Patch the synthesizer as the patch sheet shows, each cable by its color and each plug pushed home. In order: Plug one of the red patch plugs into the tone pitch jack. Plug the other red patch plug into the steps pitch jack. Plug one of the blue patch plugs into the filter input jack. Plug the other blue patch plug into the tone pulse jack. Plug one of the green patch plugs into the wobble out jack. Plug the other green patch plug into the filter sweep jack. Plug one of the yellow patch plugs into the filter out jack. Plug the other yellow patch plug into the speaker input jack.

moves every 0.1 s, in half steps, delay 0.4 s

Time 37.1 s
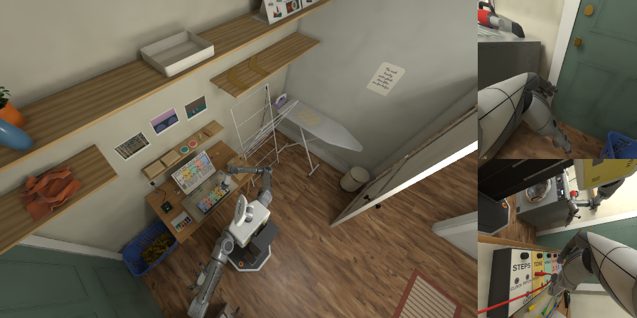C557 R458924446444582488499486401018t516527622i517575624m507546576r489544570e567898476 L405950249425566507514504599104t509510633i525388635m506387635r489387631e439863211

R467490531491518472500t499497501i500501501
R467496533491518470500
R467498533489518470500t501502498i500498498
R469504533489520472500t502509494i500494494
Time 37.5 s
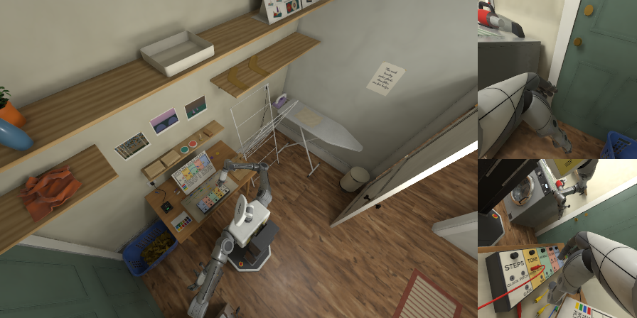C557 R452920453463592487482479404038t513514627i516588629m507547580r489544571e556892480 L405950249425566507514504599104t509510633i525388635m506387635r489387631e439863211

R469508533491520472500t502512495i500492495
R469514531491518470500t502510497i501491497
R471522529491518470500i501490499
R475530525491518472500i501489500
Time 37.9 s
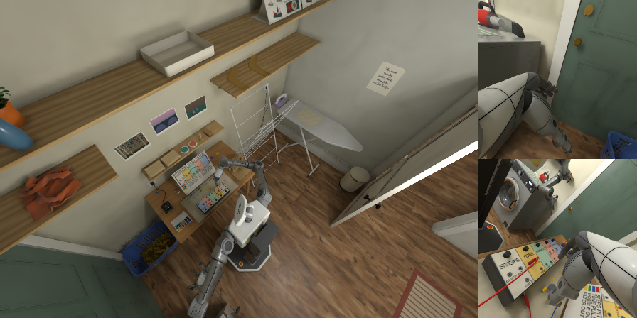C557 R445919460482597483464477410037t513514627i516587628m507547580r489544571e543888481 L405950249425566507514504599104t509510633i525388635m506387635r489387631e440863211

R481536519491518472500t500502500i500495500
R485542515491518472500t501503500i501496500
R489546514491518472500t500504500
R492550510491518470500t501505500
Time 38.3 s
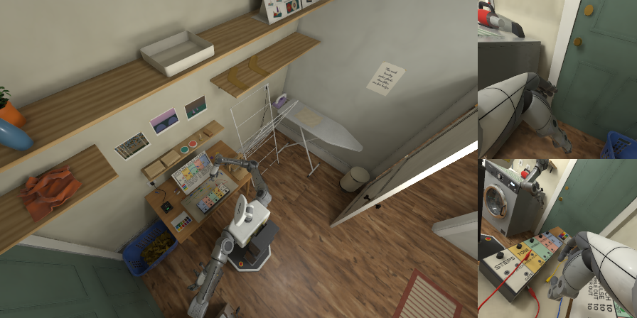C557 R439924466502597476447481418020t515525623i517575624m507547580r489544571e531886479 L405950249425566507514504599104t509510633i525388635m506387635r489387631e440863211

R494552506491518470500t500502499i500498499
R498554502491518472500t501506498i501493498m500500498r500500499
R502554500491516474500t500501500i500499500m500500501r500500501e465508478
R504550496495512482500t500505499i500497499m500500499r500500499e475510485
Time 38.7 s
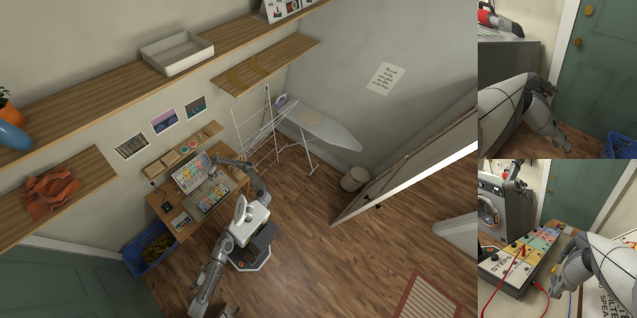C557 R436933469520592467433488427013t516529623i518570624m507547580r489544571e520887476 L405950249425566507514504599104t509510633i525388635m506387635r489387631e440863211

R506538494498506492500t500499501i499503501m500500501r500500501
R506522496
hold
hold
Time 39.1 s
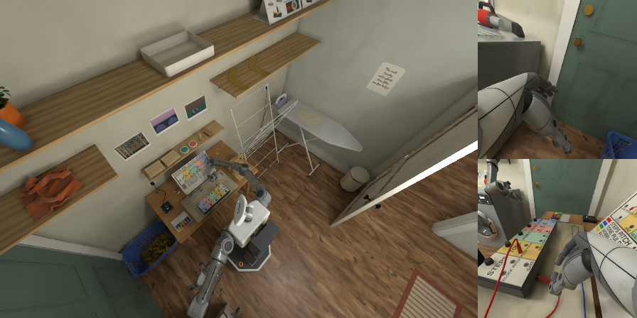C557 R436944469533584458423498436007t517533621i519566623m507547579r489544570e514889472 L405950249425566508514504599104t509510633i525388635m506387635r489387631e440863211

hold
R510510490502504500500
R517520485502510500500
R519526483500510502500
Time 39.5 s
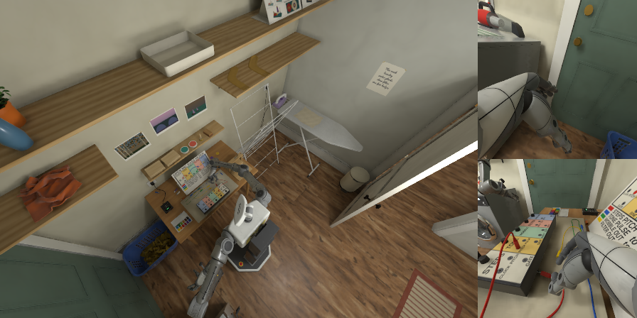C557 R436949468535583456422500438009t517533622i518568623m507547580r489544571e513891471 L405950249425566508514504599104t509510633i525388635m506387635r489387631e439863211

R517524485500508502500
R513522487500506500500
R508518492
R506514494
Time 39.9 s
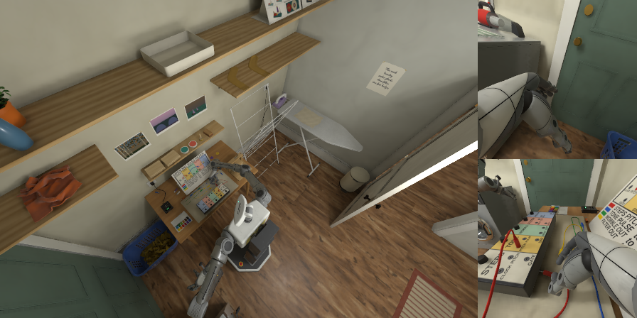C557 R439953466533583455419500442009t517532622i518568623m507547580r489544571e519894472 L405950249425566508514504599104t509510633i525388635m506387635r489387631e439863211

R504510496t500502500i500499500
Rt501505500i501495500
R504502500
Rt501505500i501495500
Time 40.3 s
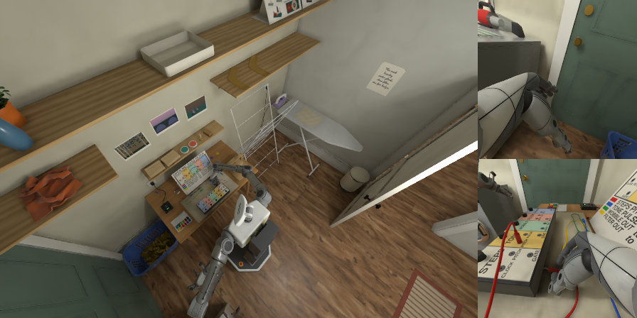C557 R440958463532583454417501444009t517532622i518568623m507547580r489544571e522897472 L405950249425566508514504599104t509510633i525388635m506387635r489387631e439863211

R502498500t501505500i500495500
R502496500t501505500i500495500
Rt500502500i500498500
Rt500504498i501496497r500500499
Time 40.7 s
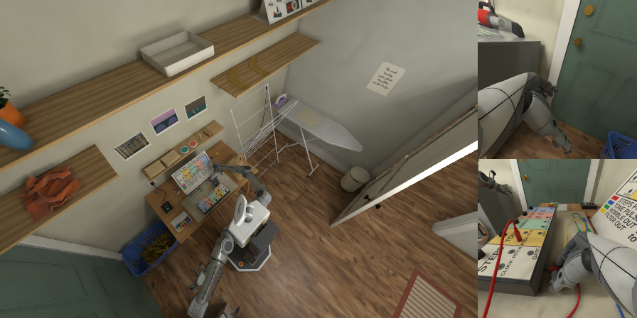C557 R440959463532583454417501444002t517537622i519564624m507547580r489544571e522898472 L405950249425566508514504599104t509510633i525388635m506387635r489387631e439863211

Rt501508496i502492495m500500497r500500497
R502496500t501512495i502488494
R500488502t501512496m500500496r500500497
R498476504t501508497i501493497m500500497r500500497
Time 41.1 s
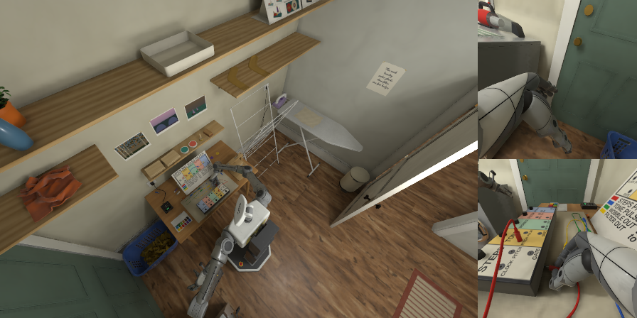C557 R440958463532583454417501444000t518540623i519561624m507547580r489544571e522898472 L405950249425566508514504599104t509510633i525388635m506387635r489387631e439863211

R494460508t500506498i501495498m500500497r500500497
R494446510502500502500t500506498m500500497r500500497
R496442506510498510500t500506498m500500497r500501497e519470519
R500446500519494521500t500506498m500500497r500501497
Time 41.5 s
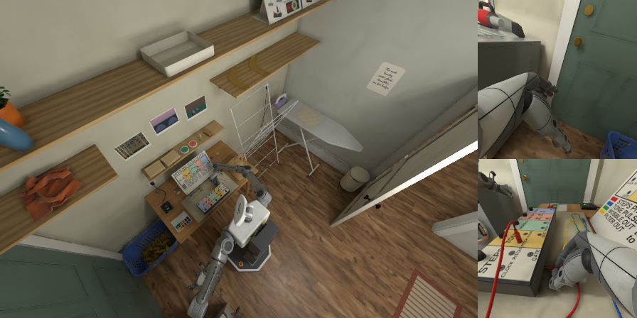C557 R440956464532583454417501444000t518540622i519560624m507547575r489544567e522897472 L405950249425566508514504599104t509510633i525388635m506387635r489387631e439863211

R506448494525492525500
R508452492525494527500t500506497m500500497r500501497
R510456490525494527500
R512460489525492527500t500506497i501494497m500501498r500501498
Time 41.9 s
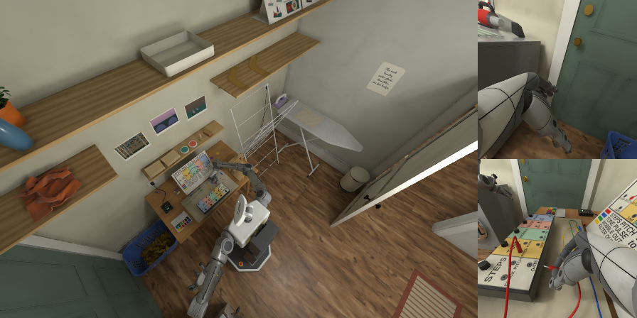C557 R438945465526589462418499442000t518541623i519561624m507547572r489545563e526891476 L405950249425566508514504599104t509510633i525388635m506387635r489387631e439863211

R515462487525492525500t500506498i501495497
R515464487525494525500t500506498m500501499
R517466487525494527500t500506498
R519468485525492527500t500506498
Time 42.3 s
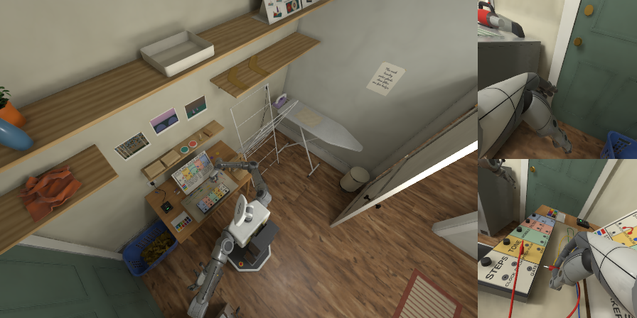C557 R439936464509598481422495437000t518540622i519561624m507547569r489546560e539888480 L405950249425566508514504599104t509510633i525388635m506387635r489387631e439863211

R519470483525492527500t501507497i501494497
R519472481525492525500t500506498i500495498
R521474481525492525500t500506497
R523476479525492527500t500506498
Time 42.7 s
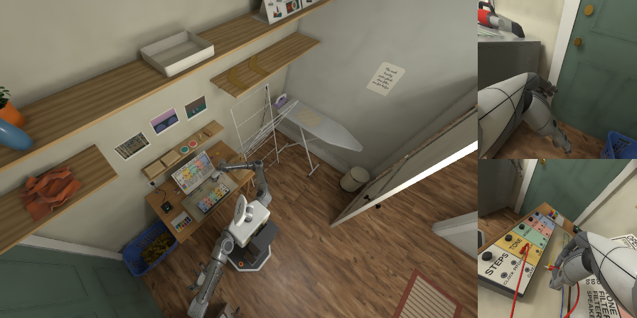C557 R441929462492600499426493433000t518540622i520561623m507548568r489546560e547887482 L405950249425566508514504599104t509510633i525388635m506387635r489387631e439863211

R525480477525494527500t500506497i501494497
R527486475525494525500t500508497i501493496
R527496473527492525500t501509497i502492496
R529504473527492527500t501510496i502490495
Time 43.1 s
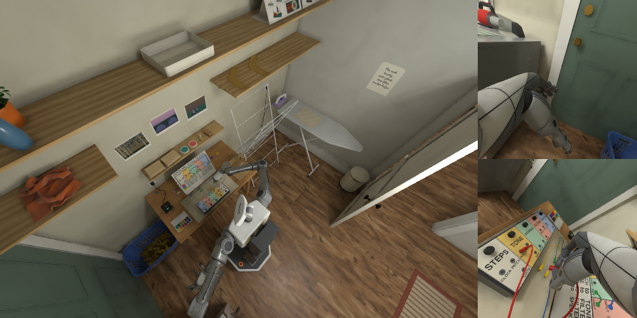C557 R445922459470593519433493427000t518541622i519561624m507548568r489546560e561887481 L405950249425566508514504599104t509510633i525388635m506387635r489387631e439863211

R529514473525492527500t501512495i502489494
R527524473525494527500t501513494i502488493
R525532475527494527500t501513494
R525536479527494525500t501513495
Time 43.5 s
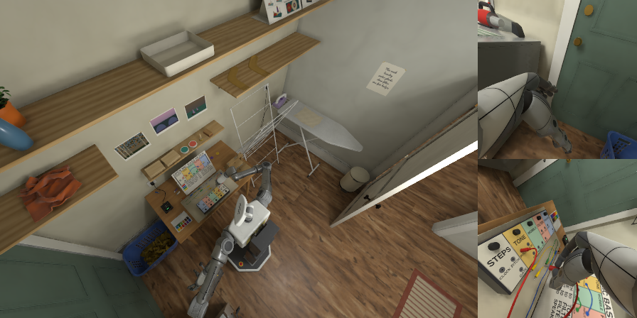C557 R449920454451580534438495422000t518541622i520561623m507548568r489546560e572893478 L405950249425566508514504599104t509510633i525388635m506387635r489387631e439863211

R521542483527492525500t501513495
R515546487523494523500t501513495
R508540492515496517500t501513495
R504528496t501514494i502487493
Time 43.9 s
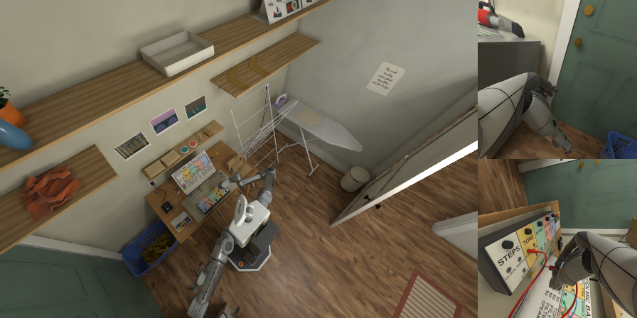C557 R454925449435562545442499418000t518541622i519561623m507548568r489546560e583906468 L405950249425566508514504599104t509510633i525388635m506387635r489387631e439863211

R502516500t501512495i502489494
Rt501508497i502493497r500501500
R502500500t500506498i501494498
hold
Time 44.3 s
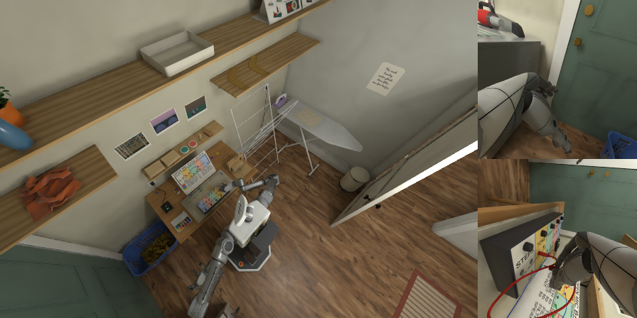C557 R455933447427548549445502416000t518541622i519561623m507548568r489546560e589916458 L405950249425566508514504599104t509510633i525388635m506387635r489387631e439863211

Rt501507497
Rt501507497i501493497
R502500500
R502506500498500498500
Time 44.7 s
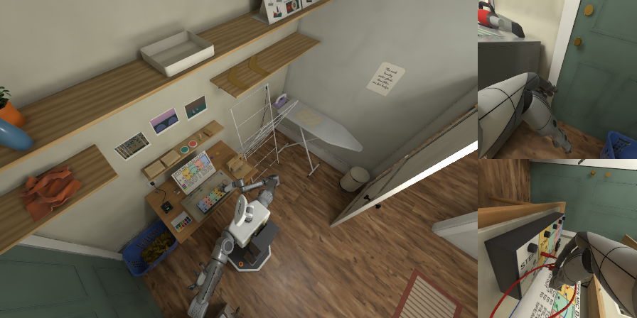C557 R455934447427548549445502416000t518541623i519560624m507548568r489547560e590916458 L405950249425566508514504599104t509510633i525388635m506387635r489387631e439863211

R502514500494500496500
R502516500494500494500
R500514500496500496500
R500510500496500498500
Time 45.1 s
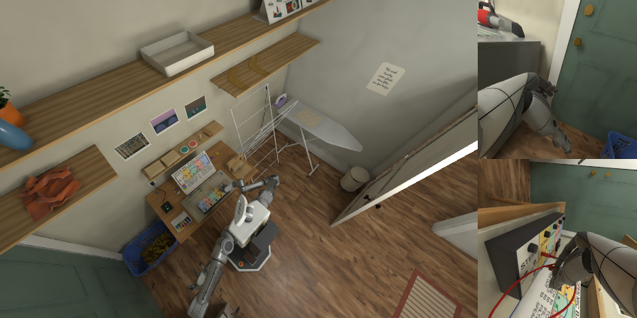C557 R456934447427549548445501416000t518541623i519560624m507548568r489547560e590916458 L405950249425566508514504599104t509510633i525388635m506387635r489387631e439863211

R502510500
R504510500
R502508500
R502508500
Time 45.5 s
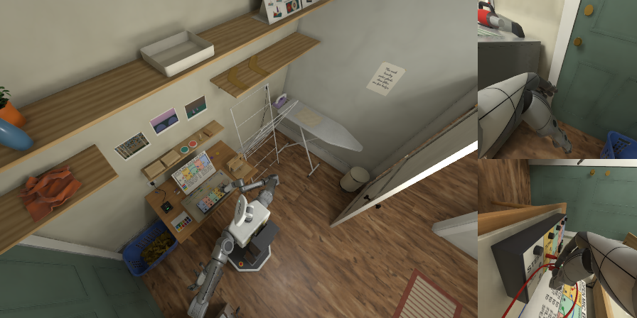C557 R455938447429553547445500416000t518541623i519560624m507548568r489547560e589915459 L405950249425566508514504599104t509510633i525388635m506387635r489387631e439863211

R502508500
hold
Rt501509497i502492496
R502502500t501510496i502491495
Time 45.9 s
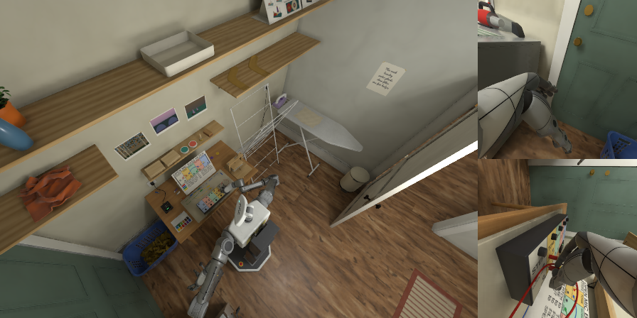C557 R455940447429553546445500416000t518541623i519560624m507548568r489547560e589916458 L405950249425566508514504599104t509510633i525388635m506387635r489387631e439863211

Rt501511496i502489495
Rt501513495i502488494
Rt501514494i502487493
R502502500t502519492i503483490r500499501
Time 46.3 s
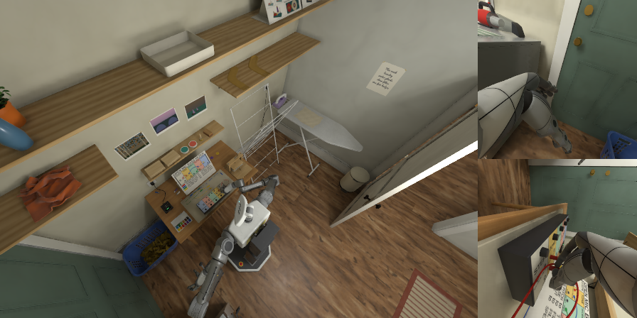C557 R456940447429553546445500416000t518541623i519560624m507548568r489547560e589916458 L405950249425566508514504599104t509510633i525388635m506387635r489387631e439863211

R502506500t503526486i505476484
R502510500t504527486i506475483
R502516500t503528485i505474482
R500520500t503528485r500500499
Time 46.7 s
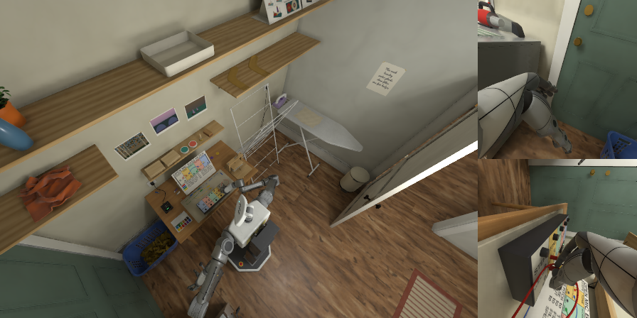C557 R456940447429553546445500416000t518541623i519560624m507548568r489547560e589916458 L405950249425566508514504599104t509510633i525388635m506387635r489387631e439863211

R502524500t504528485
R502526500t504528485
Rt504528485
Rt504528485i506475483
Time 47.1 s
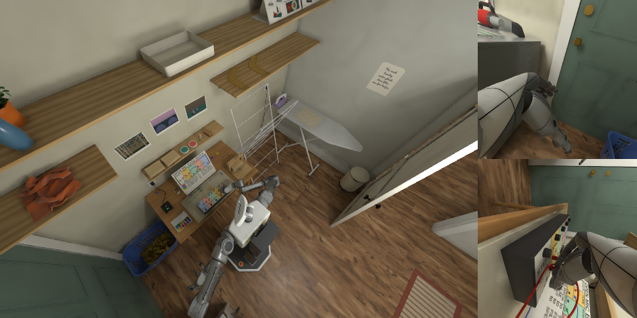C557 R455942447428552546445500416000t518541623i519560624m507548568r489546561e589917457 L405950249425566508514504599104t509510633i525388635m506387635r489387631e439863211

Rt504528485
Rt504528485
R502514502t504528485
R502506502t504528485
R502500500t503527486
Rt502519491i504484490m500500502r500499503
R504498500t500503497i501498497m500499508r500499507
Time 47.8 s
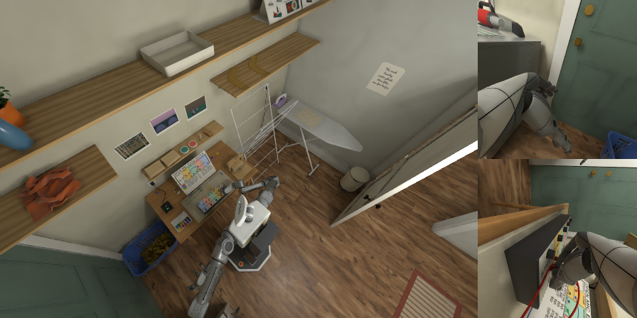C557 R455943447428552547445500416000t518540623i519560624m507548568r489546560e589918457 L405950249425566508514504599104t509510633i525388635m506387635r489387631e439863211

R512490493t499493499i499508500m500500508r500499508
R525476483t500499499i500502500m500499505r500499506
R535456473496504500500t499496500i499504501m500500502r500499505
R533442471488510497500t499495500i499504500m499500502
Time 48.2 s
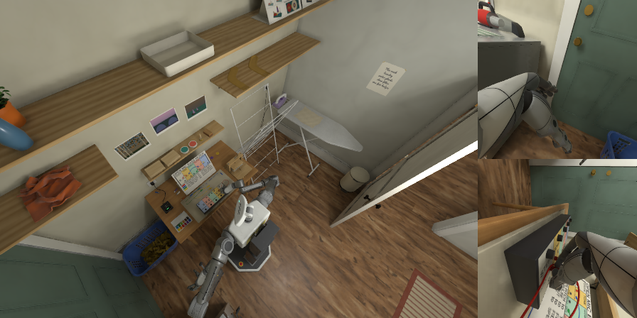C557 R455943447429553546445500416000t518541623i519560624m507548568r489546560e589917457 L405950249425566508514504599104t509510633i525388635m506387635r489387631e439863211

R513436475480514497500t499492500i499508500m499500502
R489436484476518497500t499490500i499510500m500500502e464468543
R466444493472520495500t498489500i498511500m500500502e439460559
R450454500470522495500t498489501i498511500m500500502e424490541
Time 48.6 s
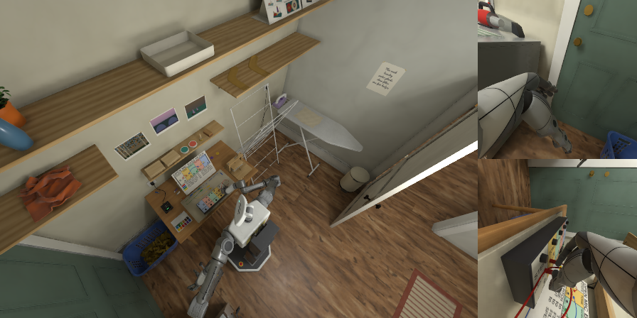C557 R461937443430555547443498418003t517537622i519564624m507547576r489544570e594916456 L405950249425566508514504599104t509510633i525388635m506387635r489387631e439863211

R442464502470522497500t498489504i499511503m500500502e415520516
R440472501470522497500t498489506i500510506e414530504
R440482501470520497500t498491505
R440486503472520497500t499496503i500503503
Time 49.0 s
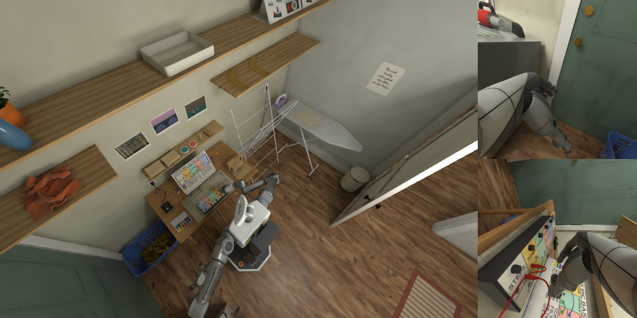C557 R457925440439565544432486428021t515525622i517577624m507547579r489544571e582912464 L405950249425566507514504599104t509510633i525388635m506387635r489387631e440863211

R440490503472522497500t500499501
R442492502472522497500
R444494502472522497500
R444496504470522497500
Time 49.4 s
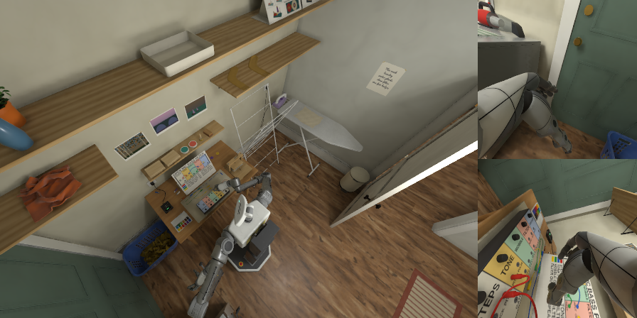C557 R444920440448577537421473445040t513512628i517589629m507547580r489544571e564918464 L405950249425566507514504599104t509510633i525388635m506387635r489387631e439863211

R444496504470522497500
R444496504472522497500
R444498504472522497500
R444496504472522497500t501502498i500499499
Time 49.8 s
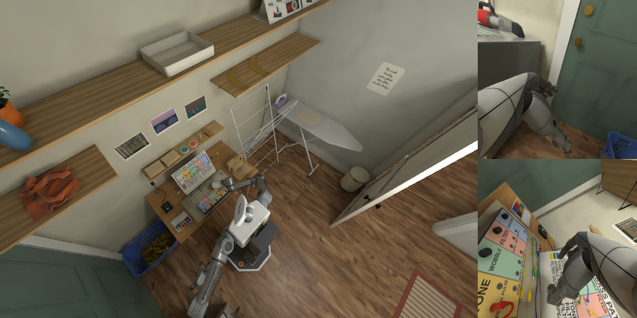C557 R431919441456586527413466465039t513513629i516589630m507547580r489544571e547923460 L405950249425566507514504599104t509510633i525388635m506387635r489387631e439863211

R446498504472522497500t502506494i500495495
R446498506472522497500t502509494i500492494
R444500506472522497500t502510496i501490495
R444504506472522497500t501508499i501490498
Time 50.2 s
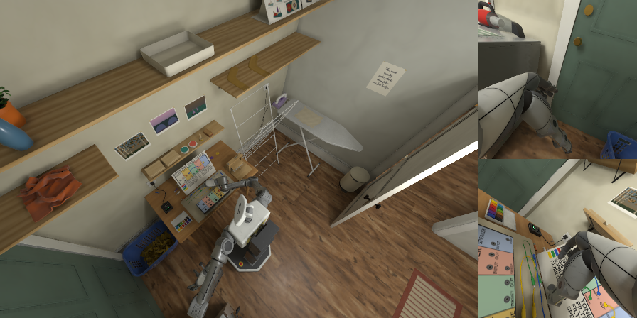C557 R420919441462591516408464485040t513512629i516589630m507547580r489544571e536925457 L405950249425566507514504599104t509510633i525388635m506387635r489387631e440863211

R446508504472522497500i501490500
R446512504472522497500i501490500
R448520506472522497500t501502500i501495500e453498470
R448526506472524497500t501504500i501496500e463488486
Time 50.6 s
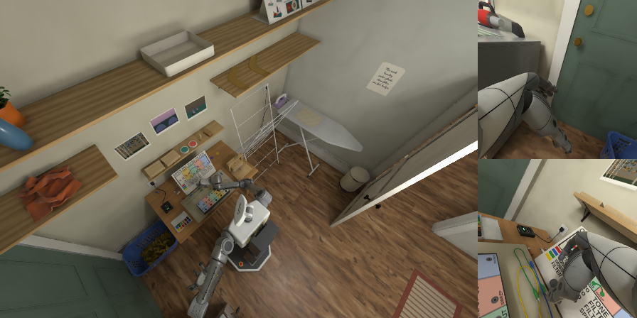C557 R406920441467595499406468511024t515523622i517579624m507547580r489544571e519925449 L405950249425566507514504599104t509510633i525388635m506387635r489387631e440863211

R454536506472524497500t501505500e472488493
R460544506472522499500t501505500i500498500e480488499
R464554504472522499500t501505500e488488503
R468560505472522497500t500503499i500496499m500500499e490486508
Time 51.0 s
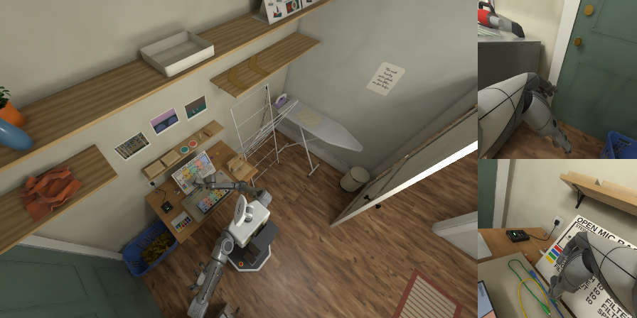C557 R393924441470594483408476533015t516527623i518569624m507547580r489544571e509924444 L405950249425566508514504599104t509510633i525388635m506387635r489387631e440863211

R474566501472522497500t500501500i500499500m499500500e492490506
R480568499474522497500t500501500m500500501e494496502
R486558497482516499500m500500501e496502492
R492546496490508502500
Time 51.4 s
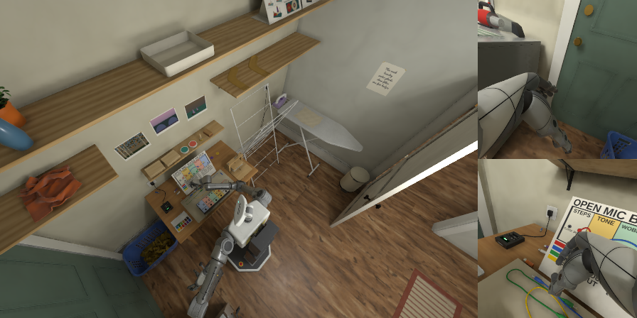C557 R384934441468589468415488551008t517533623i518567624m507547580r489544571e505921444 L405950249425566507514504599104t509510633i525388635m506387635r489387631e440863211

R498526496
R502508498
R504500500
hold
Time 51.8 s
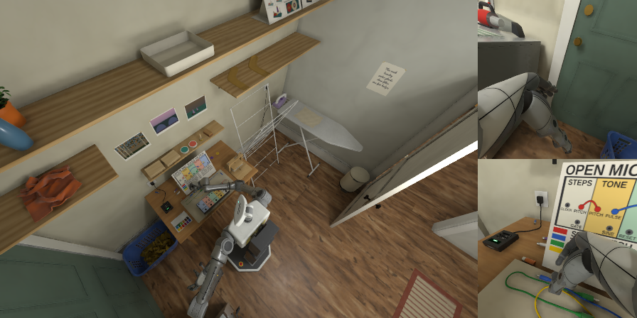C557 R379947440466584457422500563006t517534622i519567624m507547580r489544571e504921443 L405950249425566507514504599104t509510633i525388635m506387635r489387631e440863211

hold
hold
hold
R502498502
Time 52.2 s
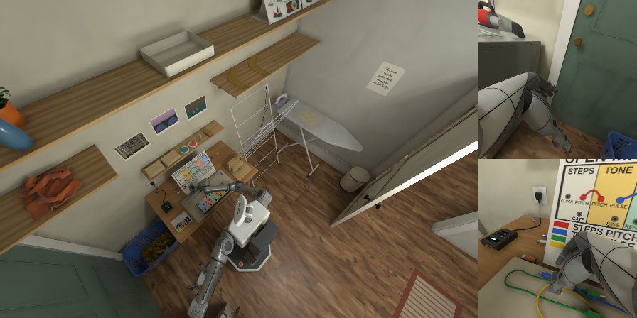C557 R378950440465583457423500563006t517534622i519567624m507547580r489544571e504921442 L405950249425566508514504599104t509510633i525388635m506387635r489387631e440863211

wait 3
R496508492
R491520484502502498500
R489524482
R491524484
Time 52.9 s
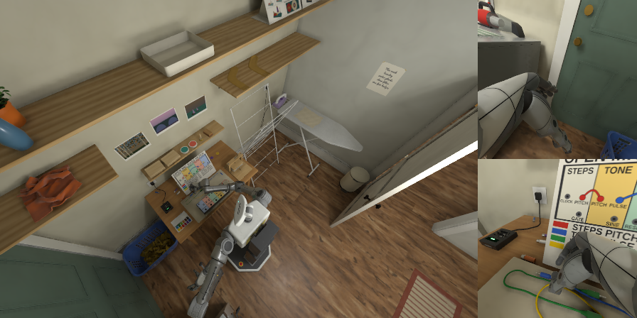C557 R378950440465583457423500563006t517534622i519567624m507547580r489544571e504921443 L405950249425566508514504599104t509510633i525388635m506387635r489387631e440863211

R495522488
R496518492
R498512496
R500506498t500502500i500498500
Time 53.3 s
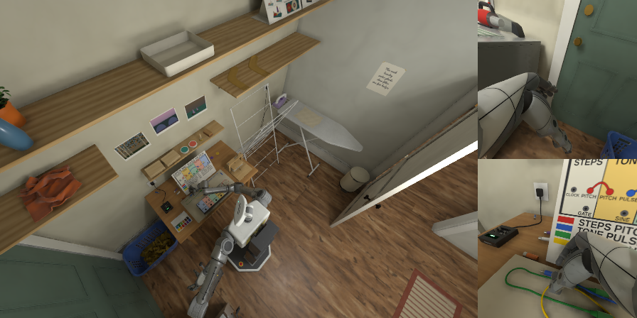C557 R376955437466584458423500564006t517534622i519567624m507547580r489544571e502922439 L405950249425566508514504599104t509510633i525388635m506387635r489387631e440863211

R502504498t501505500i501495500
Rt501505500
Rt501505500i500494500
Rt501505500i500495500
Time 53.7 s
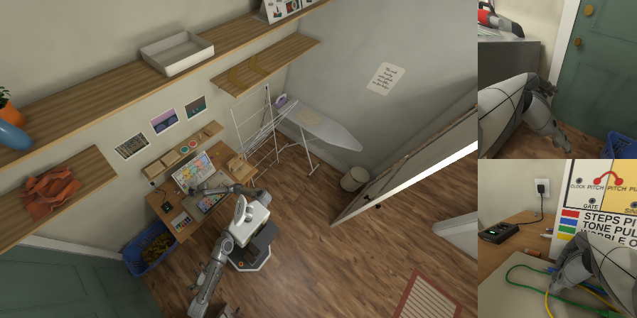C557 R375958436465584458423500564006t517535622i519566624m507547580r489544571e501923437 L405950249425566508514504599104t509510633i525388635m506387635r489387631e440863211

Rt500501500i500495500
Rt500502499i500498499
Rt501507498i501494497m500500498r500500499
Rt501508498m500500497r500500497
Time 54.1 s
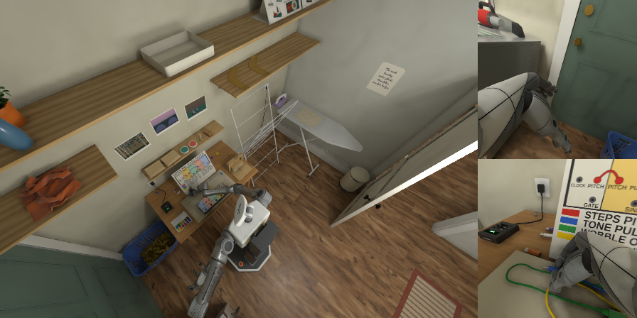C557 R375958435465584458423500564000t517537623i519560624m507547580r489544571e501923437 L405950249425566508514504599104t509510633i525388635m506387635r489387631e440863211

R502496500t501508498m500500497
R502488500t501508498m500500497r500500497
R502476500t501508497i501494497m500500497r500500498
R504458498504494500500t501509497m500500497r500501497
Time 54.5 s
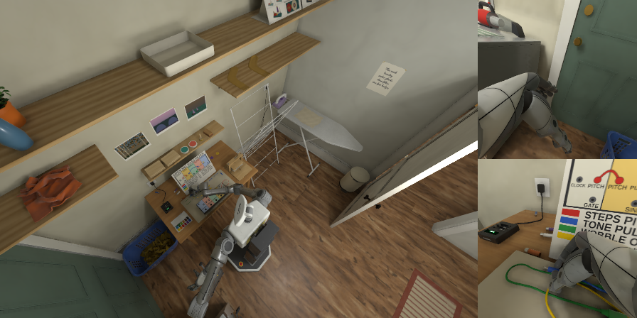C557 R375958435465584458423500564000t517537623i519558624m507547579r489544571e501923437 L405950249425566508514504599104t509510633i525388635m506387635r489387631e440863211

R504446498510484500500t501508497m500500497r500500497
R506444498514476501500t501508497m500500497r500501497
R508444496516472503500t501509497i502492496m500500497r500501497e498460546
R510446496518470503500t501509497i501493496m500500497r500501497
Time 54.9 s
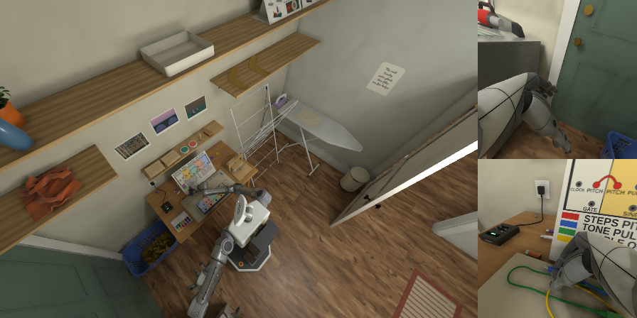C557 R375953435466584459422499563000t518538623i519558624m507547575r489544566e501922438 L405950249425566508514504599104t509510633i525388635m506387635r489387631e440863211

R512446495520468503500t501510497i501492496m500500497
R512448495520468505500t501511496i501490495m500501497r500501498
R512452495520468505500t501513495i502489494
R514456495520470507500t502514494i503487493
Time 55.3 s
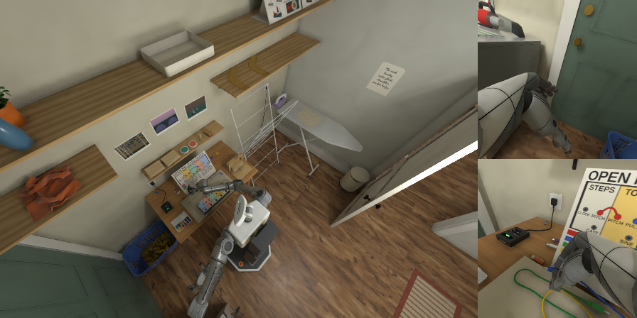C557 R376944435472588463413493549000t518539623i520558624m507547572r489545563e501917445 L405950249425566508514504599104t509510633i525388635m506387635r489387631e440863211

R516456493520470507500t502515494i503486492
R520460491520470507500t502515494
R524462491520470509500t502514494
R528466489520470511500t502515493
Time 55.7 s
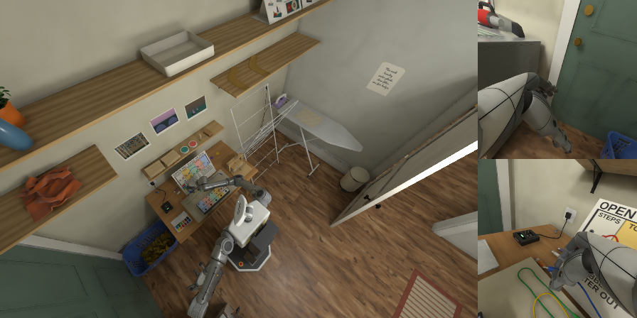C557 R378933434476593471405483525000t518539623i519558624m507548568r489546561e501909453 L405950249425566508514504599104t509510633i525388635m506387635r489387631e440863211

R531470487520472511500
R533476485522472511500
R535480485522472511500
R539484486522474511500
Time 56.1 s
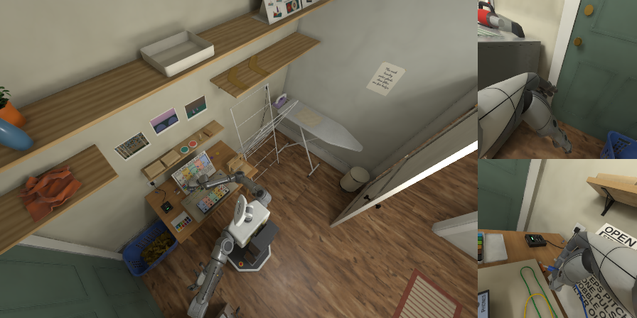C557 R384925432475595482403474497000t518539623i519558624m507548568r489546560e505901461 L405950249425566508514504599104t509510633i525388635m506387635r489387631e440863211

R539486486522474511500
R539490486521474513500
R541494484521474513500
R541498484523476515500
